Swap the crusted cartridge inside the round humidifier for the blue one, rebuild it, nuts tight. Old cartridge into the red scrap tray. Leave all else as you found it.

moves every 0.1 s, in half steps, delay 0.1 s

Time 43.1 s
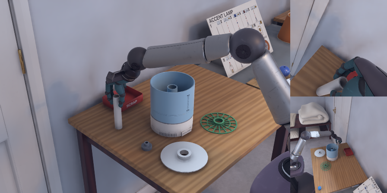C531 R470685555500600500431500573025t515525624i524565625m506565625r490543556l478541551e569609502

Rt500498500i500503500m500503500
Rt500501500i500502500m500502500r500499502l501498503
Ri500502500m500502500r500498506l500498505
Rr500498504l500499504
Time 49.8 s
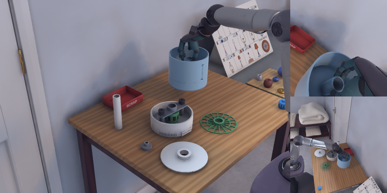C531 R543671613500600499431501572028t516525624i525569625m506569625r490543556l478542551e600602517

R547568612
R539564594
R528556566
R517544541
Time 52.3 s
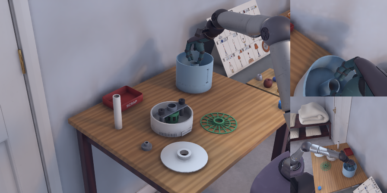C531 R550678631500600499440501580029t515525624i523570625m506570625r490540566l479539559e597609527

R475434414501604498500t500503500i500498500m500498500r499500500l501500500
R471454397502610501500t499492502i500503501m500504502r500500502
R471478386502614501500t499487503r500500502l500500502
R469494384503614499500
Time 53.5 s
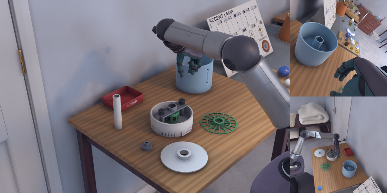C531 R536675582499600501591501542030t515524624i523569625m506569625r490540566l478539560e559614493

R476544405496598499500
R481540420496582499500
R485532443496562499500
R491524462496542499500
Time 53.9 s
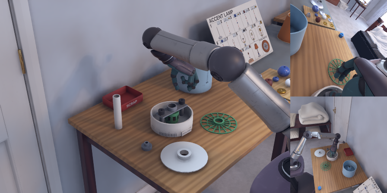C531 R532681568500600501600500492030t515524624i523569625m506569625r490540566l478539560e553620494

R495516479497524501500
hold
hold
hold
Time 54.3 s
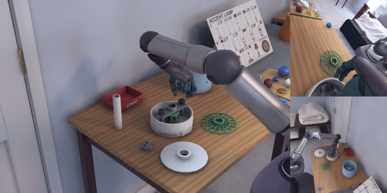C531 R531684564500600501598500478030t515524624i523569625m506569625r490540566l478539560e552622495

hold
R504508501
R503516503
R503526503
R501528503t500505500i500495500m500495500
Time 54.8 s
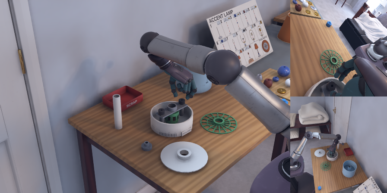C531 R531685564500600500597500478030t515524624i523569625m506569625r490540566l478539560e552622495

R502526501
R502520501t500505500i500495500m500495500
Rt500504500i500495500m500495500
Rt500504500i500495500m500499500
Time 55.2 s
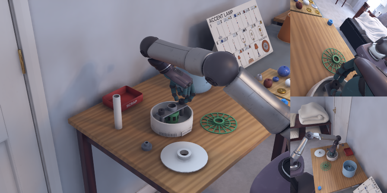C531 R531689564500600500597500477020t515529624i523564625m506565626r490540566l478539560e551623495

Rt500502499i500499499m500498499
Rt501511497i499496498m500494497r500500498l501500498
Rt502518494i499492497m499491496r500500497
Rt502520493i499490497m499490496r500500497l501500497
Rm499489496r500500497
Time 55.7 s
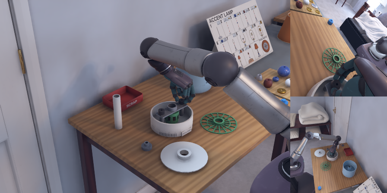C531 R531690565500600500597500478016t516531624i524562625m506563625r490540563l479539557e551623495

Rr500500497l501500497
R503500499500478500500r500500497
R503500499500436500500r500500497l500500498
R503500499500396500500m500490496r500501497l500500498
R503498499500370500500
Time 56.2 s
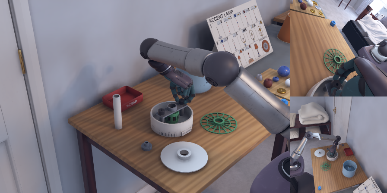C531 R531690564500600500600500494015t516531624i524561625m505562625r490540559l479539554e553620490

R503498499500360500500t500519493r500501498l500501498
R503498499501356498500
R503498499503356499500
R503500499502356501500r499501499l500501499
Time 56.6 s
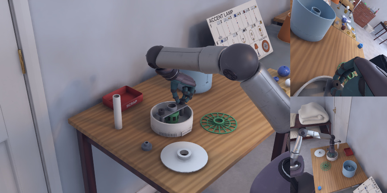C531 R531690564500600499578501563015t516531624i524561625m506562625r490541557l479540552e566607480

R503500499502356501500
R503500499502356501500
R503500499502364501500r500502499l500501500
R503500499502378501500
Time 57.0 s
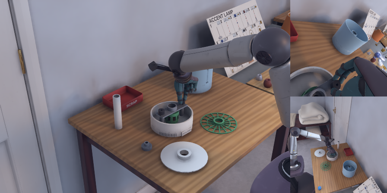C531 R531690564500600499511501599015t516531624i524561625m506562625r490542556l478541551e586596480

R503500499502394501500
R504500500501404503500
R504500500501412503500
R504498500501418503500
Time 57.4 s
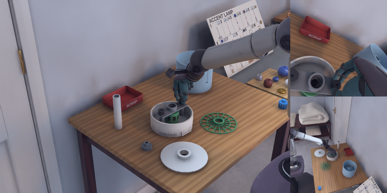C531 R531690564501600499454501589015t516531624i524561625m506562625r490543556l478542551e598593486

R504500501502422501500
R504500501500420500500
R504500501499416502500
R504498501499412502500
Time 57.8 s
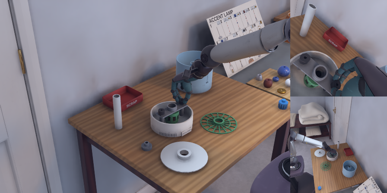C531 R531690564502600500421501561015t516531624i524561625m506562625r490543556l478542551e604593493

R504498501499402504500
R502498501499386504500
R502498501499372504500t499519493i498491497
R502498501499362504500e481546613
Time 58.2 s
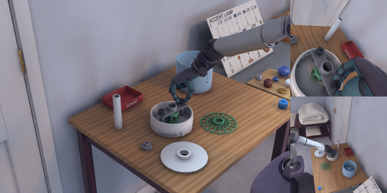C531 R531690564502600500402502520015t516531624i524561625m506562625r490543556l478542551e606595501

R501498503499358504500
R501498503499356502500
R501498503497356501500
R501498503498356499500
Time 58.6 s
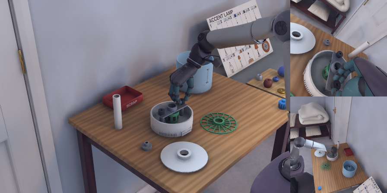C531 R531690564500600501415501448016t515530624i523561625m506562625r490543556l478542551e602602518

R501500503498358499500
R501500503498360499500
R501498503498384499500t500510498i499496499m500496499
R501498503498422499500t500499500i500499500m500499500
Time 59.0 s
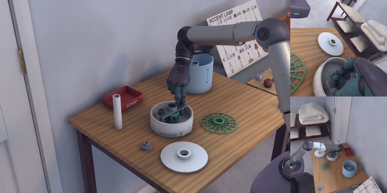C531 R531690564500600501476501403015t515531623i523561625m506562625r490543556l478542551e594614532

R502498501500458500500t500498500i500502500m500502500
R502500501t499496500i500503500m500504500
Ri500503500
Rm500502500
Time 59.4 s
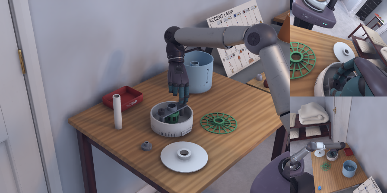C531 R531690565500600500510500400021t516528624i524564625m506565625r490543556l478542551e589618535

Ri500502500m500502500r500499501l500499501
Rt500499500i500502500r500499502l500500503
R503498499500508500500i500502500r500499505l500499504
R503498499500544500500r500497505l501497504
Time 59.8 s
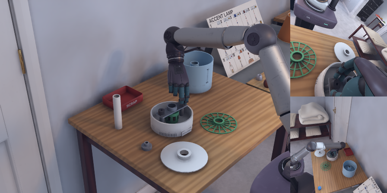C531 R531690565500600500510500401026t515526624i524567625m506568625r490542558l478541554e588618535

R503498499500586500500i500501500r500498506l501498505
R503498497500620500500r500499505e557442457
R503498497500634500500
R503498497499640502500r500500502l501500501
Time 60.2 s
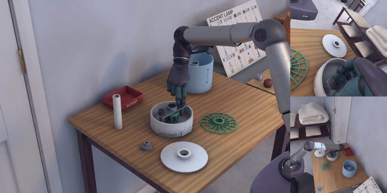C531 R531690564501600501468501405027t515526624i524568625m506568625r490540564l478539558e594614533

R503498499499644502500
R503498499499644502500m501501500l500500501
R503498499499644502500
R503498499501644503500m500501500
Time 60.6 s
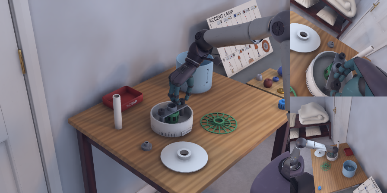C531 R531690564501600500411501454027t515526624i524568625m506568625r490540566l479539559e602603519

R503498499501640503500
R503498499502628501500
R503498499502612501500
R500498500502598501500
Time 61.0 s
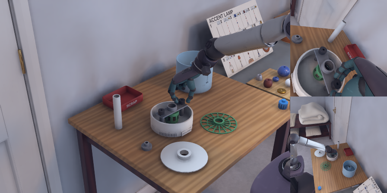C531 R531690564501600499406502533028t515526624i524568625m506569625r490540566l478539560e606594499

R498496499504588501500
R498496499504582501500
R499496497502578501500
R499496497502578501500
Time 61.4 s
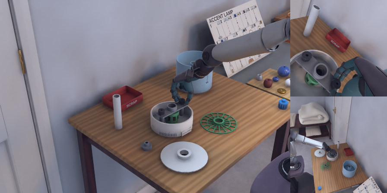C531 R531690564501600499431501572028t515526624i524568625m506569625r490540566l478539560e602593490

R498496499502582501500
R500496500502586501500
R499496502503592499500e429514456
R501496503503606499500
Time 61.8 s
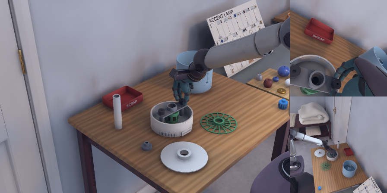C531 R531690564500600498464501593028t515526624i524568625m506569625r490540566l478539560e597593485

R499496502503622497500
R499496502503636499500
R500496500503642497500
R502498501501642498500
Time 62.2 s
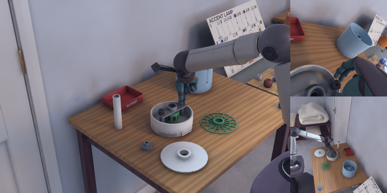C531 R531690565499600499537501593028t515526624i524568625m506569625r490540566l478539560e578600478

R501498498501642498500
R501500498499642497500
R501500498498642499500
R501502498498640499500
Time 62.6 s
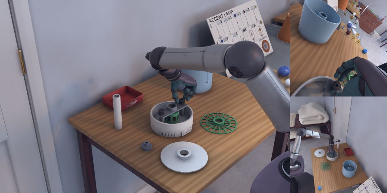C531 R531689565499600501592500540028t515526624i524568625m506569625r490540566l478539560e559613483

R503502499498632499500t500503500i500495500m500495500
R503502497496598499500
R503500499496558500500t500503501i500495500m500495500
R503500497496526500500t500503501i500495500m500495500
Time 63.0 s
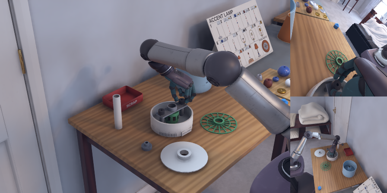C531 R531690565500600502599500485021t515528624i524564625m506565625r490540566l478539560e552621492

Rt500503500i500495500m500499500
R501500498t500500499i500495500
Rt500506498i499498499m500497498
Rt501514496i499495498m500492497r500500498l501500498
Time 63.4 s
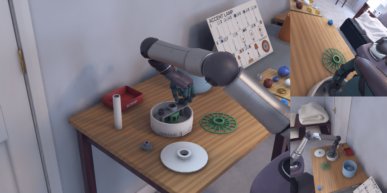C531 R531690565500600500597500478018t515529624i524561626m506564625r490540566l478539560e551623495

Rt501520494i498492496m500489496r500500497
R502498501500476500500i498491497l501500497
R502498501500436500500t501514496i498493498m499492497r500500497
R502498501500396500500r500500497l501500497
R502498501500372500500t501516495i499492497m500491496r500500497
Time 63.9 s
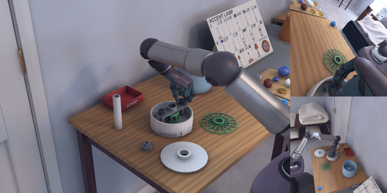C531 R531690565500600500600500495016t516531624i523561625m506563625r490540562l479539556e553620490

R500498500500360500500t501518494i499491496m500490496r500500497l500500498
R500498500502356501500t501520494i499490497r500501497l500500498
R500498500502356501500t501521493m500490496l500500498
R500498500502358501500r500501498l500501498
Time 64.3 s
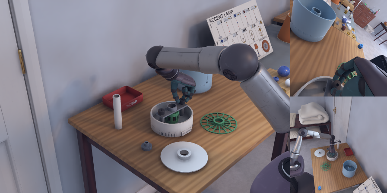C531 R531690565500600499583501556015t516531624i524560625m506562625r490540559l479539554e562610481

R500498500502358501500
R500498500502358501500
R501498498502366501500r499501499l500501499
R501498498502380501500
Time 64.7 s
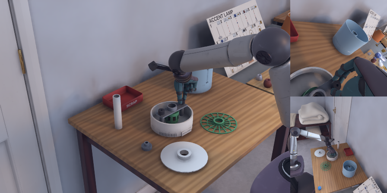C531 R530690565500600499510501599015t516530624i524559625m506562625r490541557l479540552e586596480

R501498498502394501500
R500498500501406503500t500522493r500502499l500501499
R502498501501414503500
R502498501501420503500
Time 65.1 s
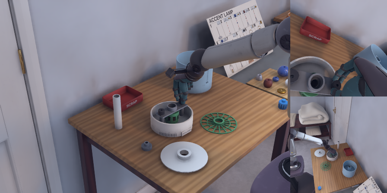C531 R530690564501600499454501589015t516530624i524559625m506562625r490543556l478542551e598593486

R502498501502422501500
R502498501502420501500
R502498501501416503500
R502498501499414502500
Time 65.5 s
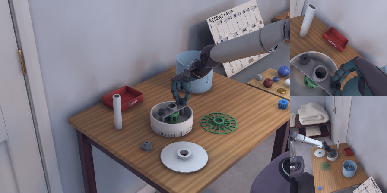C531 R530690564501600500421501561015t516530624i524559625m506562625r490543556l478542550e604593493

R500498500499402502500
R500498500499386502500
R500498500499370504500
R500498500497362503500
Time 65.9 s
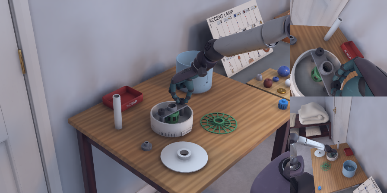C531 R531690564502600501401502512015t516530624i524559625m507562625r490543556l478542550e606596505

R502498501497358503500
R502498501497358501500
R502498501497356501500
R502498501498356499500
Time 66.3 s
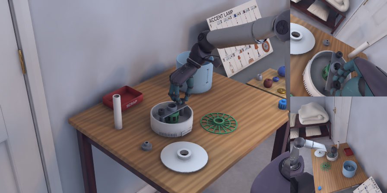C531 R531690564500600501420501440015t516530625i524559625m507562625r490543556l478542550e602605523

R502498501498358499500
R502500501499360497500
R500500500499384497500t499511497i499495498m500495498
R500498500499422497500t500499500i500499500m500499500
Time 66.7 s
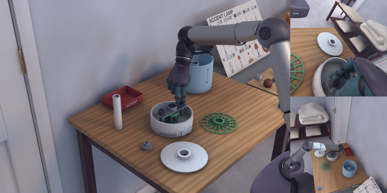C531 R531689564499600501484500401015t517531625i524560625m507562625r490543556l478542550e593616535

R501498498499460497500t500497500i500502500m500502500
Rt499496500i500503500m500504500
R503500499501494498500t498494500i500508500m500507500r500499502l500499501
Rt498496500i499508500m500505500r500496504l501498505
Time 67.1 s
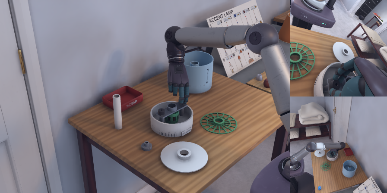C531 R531689564499600500509500400022t517527625i525563626m507565625r490543556l478542551e590618536

Rt498499500i499505500m500502500r500499505l500499504
Ri499501500r500499503l500500504
R503498499500506500500r500501504l501499504
R503498499500542500500e517482489
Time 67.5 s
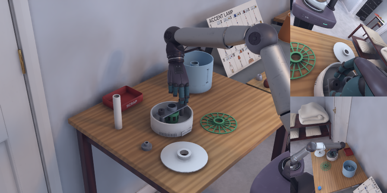C531 R531689564500600500509500400029t515525625i524569626m507569626r490541561l478541555e590618536

R503498499500584500500r500501503l501499503
R504498501500620500500r500500502
R504498501500636500500
R504498501499642502500r500499501
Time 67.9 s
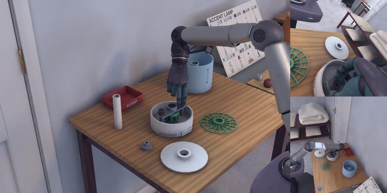C531 R531690564500600501467501405029t515525625i523569626m507569626r490541564l479539559e597611530

R504498501499642502500r500499501
R503498499499644502500
R503498499499644502500
R503498499502644501500
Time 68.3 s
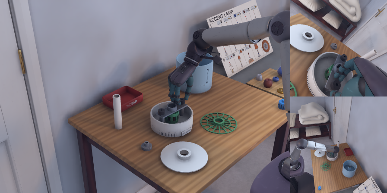C531 R531690564501600500411501455029t515525625i523569626m507569625r490540566l479539559e605600516

R504500500502640501500
R503498499502626501500
R503498499501610503500
R503498499501598503500
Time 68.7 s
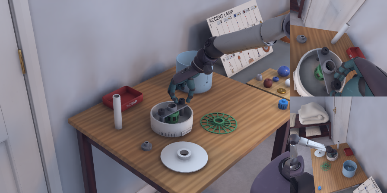C531 R531690564501600499404501526029t515525625i523569626m507569625r490540566l479539559e606594499

R500498500502590501500
R500496500502582501500
R498496499504578501500
R498496499504578501500
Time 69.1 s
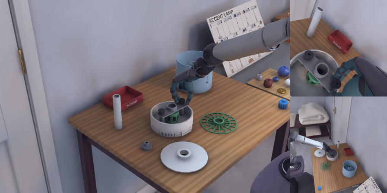C531 R531690564501600499427501569029t515525625i523569626m507569625r490540566l479539559e603593490

R498496499502580501500
R500496500503584499500
R501496503503588499500
R501496503503604499500e418522462
